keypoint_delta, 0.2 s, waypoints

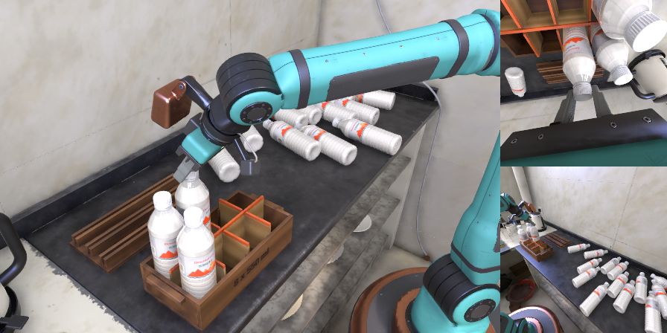R -111 426 630, -50 82 27, -49 0 -87, 30. Camera 676, 0 55 83, 100 -1 0

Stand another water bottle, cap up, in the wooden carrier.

R501520499496501492506501510
